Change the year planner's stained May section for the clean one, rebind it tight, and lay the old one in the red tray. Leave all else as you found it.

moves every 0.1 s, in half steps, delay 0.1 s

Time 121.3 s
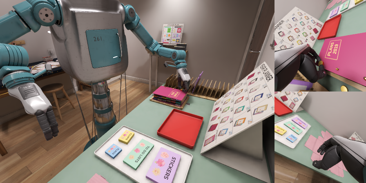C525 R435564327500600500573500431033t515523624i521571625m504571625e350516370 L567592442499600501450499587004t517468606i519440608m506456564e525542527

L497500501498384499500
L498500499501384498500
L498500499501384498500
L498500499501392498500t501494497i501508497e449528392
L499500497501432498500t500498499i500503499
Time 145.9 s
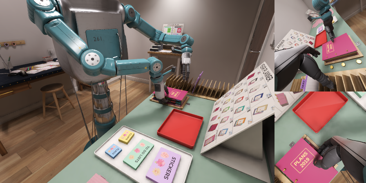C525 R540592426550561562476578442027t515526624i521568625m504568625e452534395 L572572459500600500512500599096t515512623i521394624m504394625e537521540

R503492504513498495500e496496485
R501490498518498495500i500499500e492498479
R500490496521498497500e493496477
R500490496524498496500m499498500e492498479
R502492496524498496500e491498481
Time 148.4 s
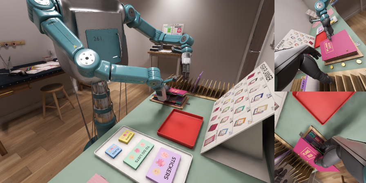C525 R543585429553517583490599486021t516532624i521568625m504569625e449533388 L572572459500600500512500599081t515503625i521407626m504407625e537521540

Rt500503500 Lt500498499
Lt500497500
Rt499503500 Lt500497500i500503500m500502500
Lt500498500i500500499m500501500
Rt500503500 Li500499500
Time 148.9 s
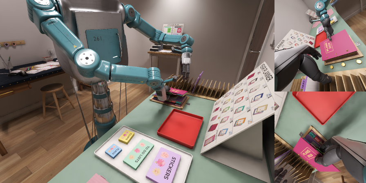C525 R543585429553517583490599486017t515537624i521568625m504569625e449533388 L572572459500600500512500599075t515499625i521409625m504408625e537521540

Rt500503500 Lm500499500
hold
Rt500499500
Rt501504498i500495499m500497499
Rt501511496i500490498m500495499
Rt502517493i500487497m500493498
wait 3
Ri499488496
hold
hold
R500500500
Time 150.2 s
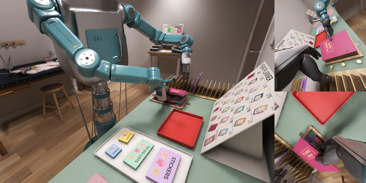C525 R543585429553517583490598486012t515540623i521567625m504567625e449533388 L572572459500600500512500599076t515498624i521407625m504408625e537521540

hold
hold
hold
hold
hold
hold
hold
Rt501515494
Rm501494498
hold
hold
Rm500494498
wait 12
R500500500501500498500 Lt500498500i500502500m500502500
R500500500510500494500 Lt500497500m500501500
R500498500521500488500e491510500 Lt500491501i500505501m500503500
R500492500522500486500 Lt500496500i500504500m500504500
R500486500517500488500e492504494 Lt500498500i500502500m500501500
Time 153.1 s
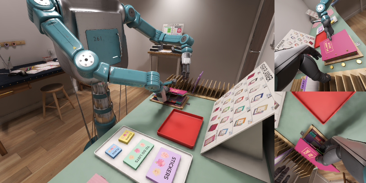C525 R543584429554505584497600496012t515539624i521566625m504567625e448534388 L572572459500600500512500599066t516492625i521412626m504411625e537521540

R499476502511500492500i500489497e493496486 Lt500493500i500505500m500503500
R501470503507500494500t502517493e495490478 Lt500498500i500502500m500504500
R502468501 Lt500497500i500503500m500505500
R500472500504500497500i499490497 Li500503500m500505500
R498482499 Lt500501500i500500499m500501500
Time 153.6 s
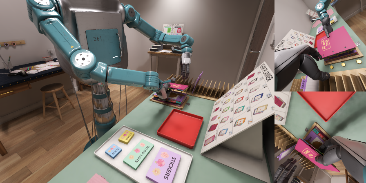C525 R543577429554498584501600502013t515539624i521566625m504567625e446533383 L572572459500600500512500599057t516489625i521416626m504416625e537521540

R500492500503500499500 L500500500t500494500i500504500m500502500
R500498500 Lt499500500i500501500
Lt500497500i500503500m500502500
Lt500502500i500501500
Li501500500
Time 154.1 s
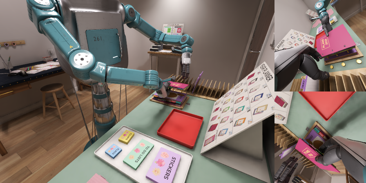C525 R543576429554497584502600503013t515539624i521566625m504567625e446533383 L572572459500600500512500599053t515486625i521419625m504418625e537521540

Li500499500
hold
hold
hold
hold
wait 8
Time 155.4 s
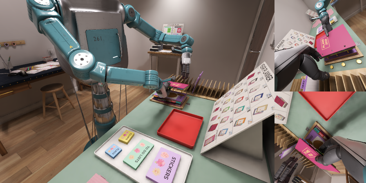C525 R543576429554497584502600503013t515539624i521566625m504567625e446533383 L572572459500600500512500599054t515488625i521419625m504419625e537521540

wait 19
R482488476t503517493
R461476451 L497500496503502499500t500498500i500502500m500502500
R445468428 L477500478512508497500t500495500i500503500
R437466422t502517493 L453502458521514492500t500498500i500502500m500502500
R432466419e428486433 L442504449527516490500t500498500i500502500
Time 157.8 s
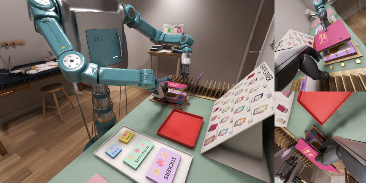C525 R534572418554497584501600503013t516539624i521566625m504567625e434533370 L569572456501600505516494599050t515485625i521421625m504420625e539522536

R427472421 L439502447529516489500t500493499i500506500m500504500
R424478422500498500500 L439502447529516489500t500496500i500504500m500505500
R418484426 L440504445529518489500t500495499i500504499m500503499
R417488428 L440504445529518489500t500499500i500502500m500502500
R414492429 L438502444529518489500t500499500
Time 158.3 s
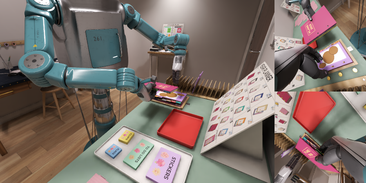C525 R514566398554498584501600502013t516539624i521566625m504567625e413529357 L553573443514594530529467590039t516479624i521426625m504425625e542528515

R413492431500500500500t501517493 L437504446528518491500t500493499i500505500m500503500
R413494431e422474477 L439506447528518491500t500496500i500504500m500504500
R413494431500498500500 L438508449527516489500t500496500i500505500m500505500
R413494431500498500500 L441514452529516485500t499498500i500504500m500505500
R413492431 L446528459528514482500t499497500m500505500
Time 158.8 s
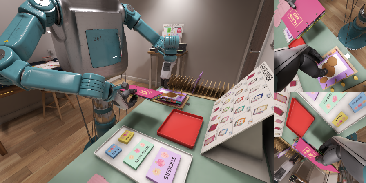C525 R491564379554499584500600501013t515539624i521566625m504567625e392522352 L537575430529581551537442572029t516474624i521432625m504430625e539531489

R415492431500500500500 L455544470525510479500t500497499i500502499m500501499
R422494435 L469566486518504475500t500500501i500502500m500502500
R432494444499498502500 L484576501512500475500t500499500
R458496467 L498566514507500481500t501492498i500505499m500503499
R487498490500500500500 L507546519t500498500i500501500m499500500
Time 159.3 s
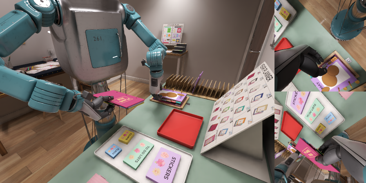C525 R472563363554500584500600500013t515539624i521566625m504567625e381517351 L530587425546564562528423558023t515473624i521435625m504434625e531534477

L507524514t501493498i500504499m500502499
Lt499503501i500498501m500500501
L500500500500500500500
Li500497501
hold
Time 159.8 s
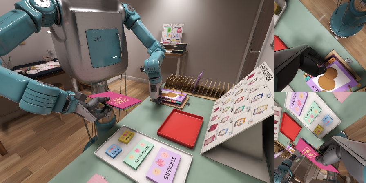C525 R470562362554500584500600500013t515539624i521566625m504567625e380516351 L531593428548561563525422557019t515470624i521436625m504435625e530536479

hold
Lt500501500
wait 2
L500500504497500496500
L499500511494502493500
L502500514494502493500
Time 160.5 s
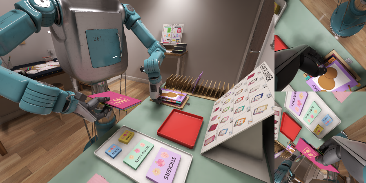C525 R470563362554500584500600500013t515539624i521566625m504567625e380516351 L531593428549561562524422558021t515471624i521435626m504435625e530536479

L506500511
L505500509
L505500509
L506498507503498499500
L504496506508498497500
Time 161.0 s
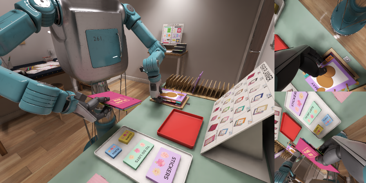C525 R470563362554500584500600500013t515539624i521566625m504567625e380516351 L532593431551561560522423559021t515471624i521435626m504435625e532537483

L502492501512498497500
L501490498520498496500
L502490496524498496500
L502492496526498497500
L501492498526498497500e488486455
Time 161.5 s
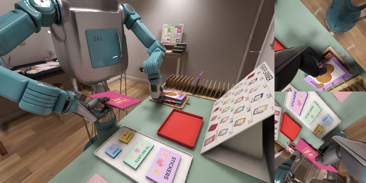C525 R470562362554500584500600500013t515539624i521566625m504567625e380516351 L533590432552547572518412544021t515471624i521435626m504435625e529535474

L501490498527498495500e491480454
L502492501527498495500e491478454
L504494502526498497500e487478456
L505494504524500496500
L504494506519500493500e489486473
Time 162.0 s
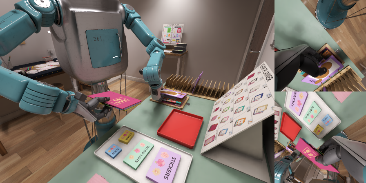C525 R470562362554500584500600500013t515539624i521566625m504567625e380516351 L533588432552528581514404524021t515471624i521435626m504435625e527531465

Rm500494498 L506496507514500493500
L507498508507500494500
L505500509504500497500e505494498
L503500508503500499500e507492499
hold
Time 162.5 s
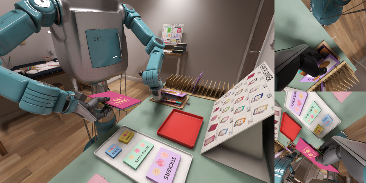C525 R470562362554500584500600500013t515539624i521567625m504567625e380516351 L535587434553518583510402515021t515471624i521435626m504435625e525528461

hold
hold
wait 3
L500504500504500495500t500498500i500504500m500503500
L500508500510500494500t500496500i500506500m500505500
L500510500512500493500t500496500i500506500m500505500
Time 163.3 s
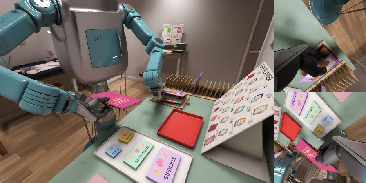C525 R470562362554500584500600500013t515539624i521566625m504567625e380516351 L535587434553514584507401511017t515470624i521438626m504438625e524528459

L500508500512500493500t500496500i500506500m500505500
Lt500496500i500506499m500505500
Li500507499m500505500
Lt500496500i500506500m500505500
L500500500t500496500m500505500
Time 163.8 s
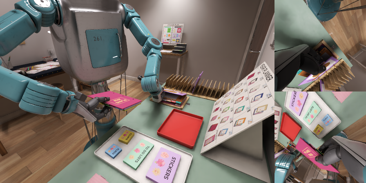C525 R470562362554500584500600500013t515539624i521566625m504567625e380516351 L535588434554507584504400506003t515464624i521447626m504446625e520528456

Lt500499500i500501500m500501500
L500500500501500498500t501490496i499507496m500502498
L500500500506500496500t502480491i499514493m500506496
L498500499512500493500t503473488i499518491m501509495
L499500497516500490500
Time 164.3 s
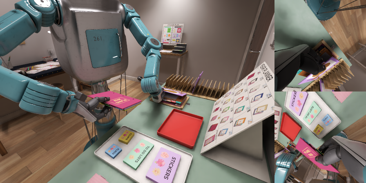C525 R470562362554500584500600500013t515539624i521566625m504567625e380516351 L535588434554502584501400502000t515462623i521449625m504448625e517529454

L498498499516500490500i498517492
L498498499513500491500
L498498499510502494500
hold
L499498497
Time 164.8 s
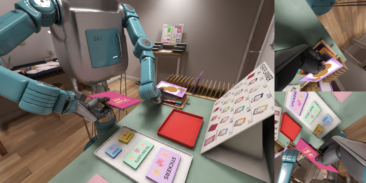C525 R470562362554500584500600500013t515539624i521567625m504567625e380516351 L534587434554490584495401491000t515461623i522450625m506447625e506528448

hold
hold
hold
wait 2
Lt505476489m499510495
hold
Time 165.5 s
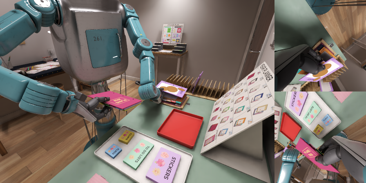C525 R470562362554500584500600500013t515539624i521567625m504567625e380516351 L534587434554490584495401492000t515461623i522450625m505447625e506528448

hold
hold
hold
hold
hold
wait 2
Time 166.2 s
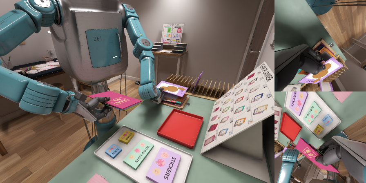C525 R470562362554500584500600500013t515539624i521567625m504567625e380516351 L534587434554490584495401492000t515461623i522450625m504448625e506528448

hold
L496476489500502500500e528486502
L493454481499508502500e550466497
L496458476500520504500
L498476472500530509500
R497500501 L497492470498536510500
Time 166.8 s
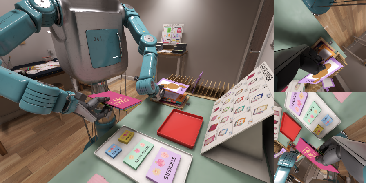C525 R470562362554500584500600500013t515539624i521567625m504567625e380516351 L534580429563492578496400492000t515461623i522450625m504448625e514523447

L499498469498536508500e506506510
L499500469498536508500e505516513
L501500470498536510500e508514515
L501498470498538510500e513508515
L501500470498538508500e513508515
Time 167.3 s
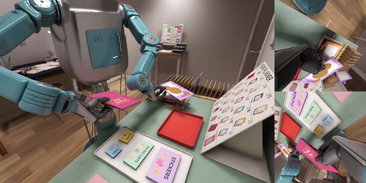C525 R470562362554500584500600500013t515539624i521567625m504567625e380516351 L535580420585500553503400495000t515461623i522450625m504448625e517525450

L501500470498538508500e515508516
L503500470498538508500e516508518
L503498470498538508500e518502517
L503500470498536510500
L503500470498536510500
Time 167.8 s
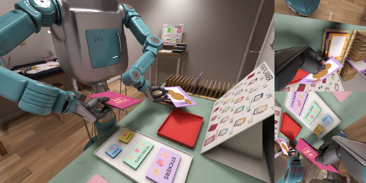C525 R470562362554500584500600500013t515539624i521567625m504567625e380516351 L536580410598508520510401494000t515461623i522450625m504448625e521526454

L503500470498538508500
L506498469498538508500
Rt501517493 L506498469498538510500
L506500472498538510500
L506500472498536510500i497518491m501510494
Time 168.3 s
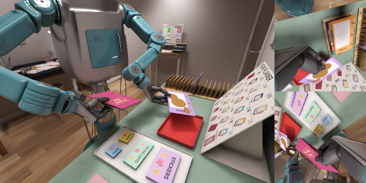C525 R470563362554500584500600500013t515539624i521567625m504567625e380516351 L537580401598517486516402492000t515461623i522450625m504448625e529522458

L506500469498536510500
L508502468498538510500
L516510466499536511500
L524516463500534513500
L530526465502524514500
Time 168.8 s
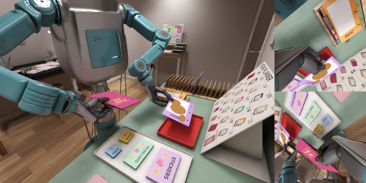C525 R470562362554500584500600500013t515539624i521566625m504567625e380516351 L539582391586525455522403487000t515461623i521449625m504448624e535519463

L531530471503512512500
L521520483503504508500
L507508494
hold
hold
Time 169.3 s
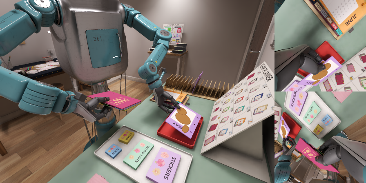C525 R470563362554500584500600500013t515539624i521566625m504567625e380516351 L544587386579533449528405483000t515461623i521449625m504448624e535519462

hold
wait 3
L503508499501500503500
L506518496505500504500
L509522495504500506500
L506520496504500506500
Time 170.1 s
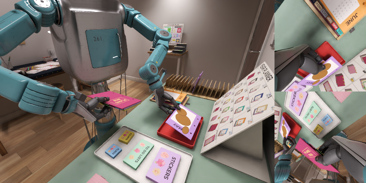C525 R470562362554500584500600500013t515539624i521566625m504567625e380516351 L545590385579535449530406481000t515461623i521449625m504448624e534520462

L504512497
hold
L500500500
hold
hold
Rt502517493 L500500500501500503500t503478490i499517491m501509495
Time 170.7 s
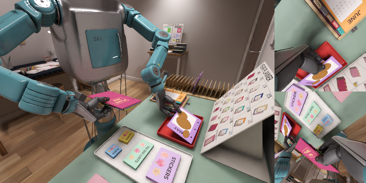C525 R470562362554500584500600500013t515539624i521566625m504567625e380516351 L545592385578538450532407480000t515461623i521449625m504448624e533520461

L500498500507500512500t501489496i499509496m501504498
L502496501516500523500t501500500i501500500m501500500
L503496499520500532500t501501500i501499500m500499500
L500498500522500533500t500501500i500499500m499498500
L499496502520500532500t500502500i500498500
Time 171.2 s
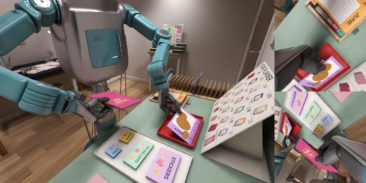C525 R470562362554500584500600500013t515539624i521567625m504567625e380516351 L545592385570556455548417470001t515463624i521447625m504447625e534518460

L495496506519500531500t500503500i500497500m500497500
L486498511517500530500t500508500i500489499m500492500
L476498518517500526500t500506501i500491500m501492500
L468494520514500522500t500503500
L466486521510500516500
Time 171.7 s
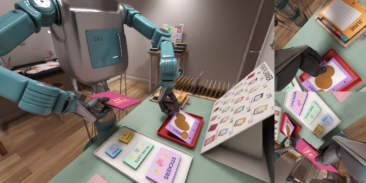C525 R470563362554500584500600500013t515539624i521567625m504567625e380516351 L540592389550580468568440457018t515470624i521437625m504438625e532516457

L473478520507500512500t501500500
L481474513506500510500m500499500e514482504
Rm500494498 L490482506t500500501e509486500
hold
hold
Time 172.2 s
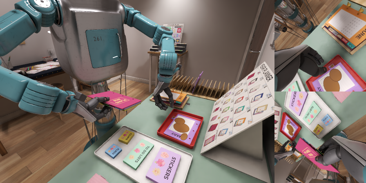C525 R470563362554500584500600500013t515539624i521567625m504567625e380516351 L535588392544585471571447454018t515470625i521437625m504436625e535514459

hold
hold
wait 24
L506478510502488505500
L513456519506476511500
L521448525505468513500
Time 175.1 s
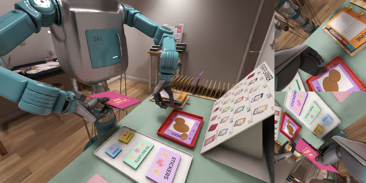C525 R470562362554500584500600500013t515539624i521567625m504567625e380516351 L537583394543587476577451460018t515469625i521437625m504436625e537512460

L523456526503464512500
L527464528501462512500
L526472530501462512500
L528478531499464511500
L528484529498464510500
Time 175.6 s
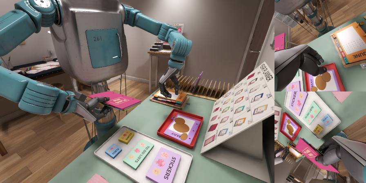C525 R470563362554500584500600500013t515539624i521567625m504567625e380516351 L543574403539592491591460488018t515469625i521437625m504436625e544510469

L528486529498462510500
L530486530498462510500
L530486530498462510500
L529488531496462509500
Rt501517493 L529488531496462509500e517494548
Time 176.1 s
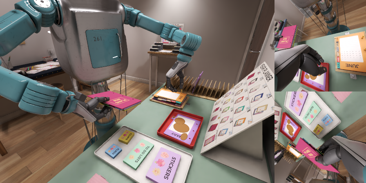C525 R470563362554500584500600500013t515539624i521567625m504567625e380516351 L550571410533594501593467518018t515469625i521437625m504436625e549510478

L531486532498462510500
L532486531498462508500
L530488530497464507500
L530488530497464507500
L531490532498462508500t500501500
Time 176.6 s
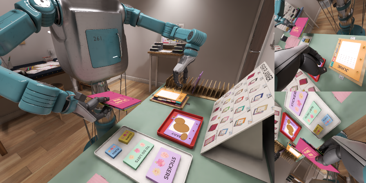C525 R470563362554500584500600500013t515539624i521567625m504567625e380516351 L559567419523597508582476552018t515469625i521437625m504436625e553509493

Rt502517493i500490498 L530490530497462507500
L530490530497462507500
L530490530497462505500
Ri500489497 L532490531497462505500i500499500
L531492532497462505500
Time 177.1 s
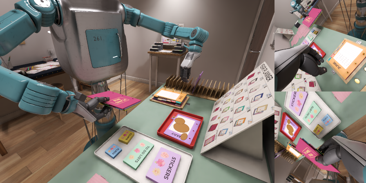C525 R470563362554500584500600500013t515539624i521567625m504567625e380516351 L567565427513598512559482578019t515470625i521437625m504436625e554508505

L529494531498462504500m500499500
L530494530498460504500e502486538
L530494530498460504500t500501500i500499500
L530494530498462504500
L530494530501462503500m500499500
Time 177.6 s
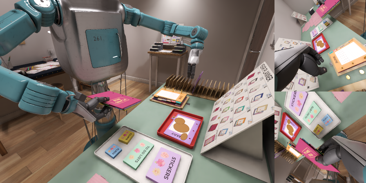C525 R470562362554500584500600500013t515539624i521567625m504567625e380516351 L573563435506599514531485594020t515471625i521435625m504436625e554506514

L529494527499462502500
L529496527499462502500t500501500i500499500m500499500
L530496530500462500500
L530496530500462500500t500501500m500499500
L530498530502460501500
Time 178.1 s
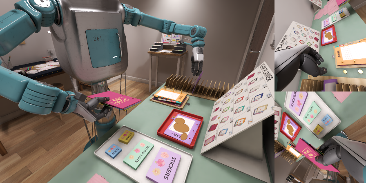C525 R470562362554500584500600500013t515539624i521567625m504567625e380516351 L582562443498599515494485599023t515472625i521434625m504434625e553503524

L531498528502460501500t500501500i500499500m500499500
L529498527500462500500
L529498527500462500500t500502500i500499500m500499500
L529498527500462500500i500499500
L530498530503462499500i500499500m500499500
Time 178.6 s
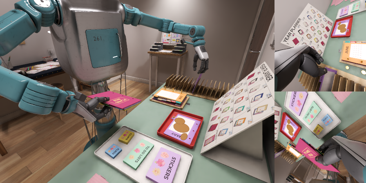C525 R470562362554500584500600500013t515539624i521567625m504567625e380516351 L590561450492599514459484590026t515474625i521433625m504433625e552501529

L530498530503462499500
L530498530502460501500t500501500i500499500m500499500
L528498529500460500500m500499500
L528498529500462500500i500499500m500499500
L530500530500462500500m500499500
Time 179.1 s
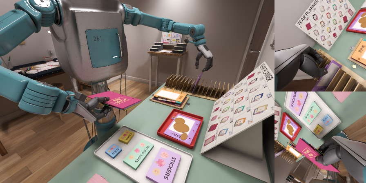C525 R470562362554500584500600500013t515539624i521567625m504567625e380516351 L598561458487599511430483570028t515475625i521432625m504432625e551500532

L533506533503464499500
L530520536503472499500
L524528533500484500500
L514522522500492500500
hold
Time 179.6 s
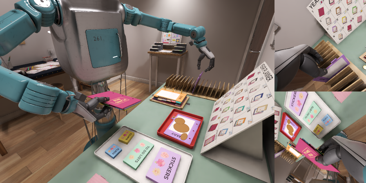C525 R470562362554500584500600500013t515539624i521567625m504567625e380516351 L604565466485598509417483553029t515475625i521431625m504431625e550501533

hold
Rt502517493
hold
hold
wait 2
L496516500t501497500i500501500e504496497
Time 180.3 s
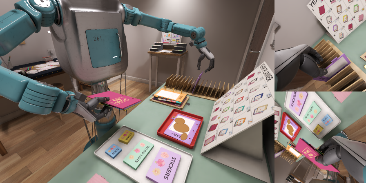C525 R470563362554500584500600500013t515539624i521567625m504567625e380516351 L604565466485598509417483553029t515475625i521431625m504431625e550501533

L494530499t501493498i500504499m500501499e501502498
L493536501t500497500i500502500m500502500
L493534501t500496500i500504500m500504500
L495532502i500504501
L496528503i500504500m500504500
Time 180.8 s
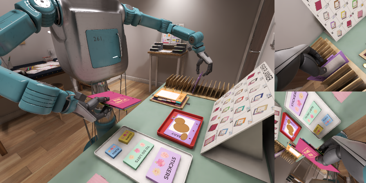C525 R470562362554500584500600500013t515539624i521567625m504567625e380516351 L603574466485598509417483553019t515469624i521436626m504434625e550502532

L496518503i500501500m500500501
L499506502t500494499i500504499m500502500
Lt500499500i500501500m500502500
Rt503517493 Lt500498499i500503499
Lt501493498i500505498m500503499
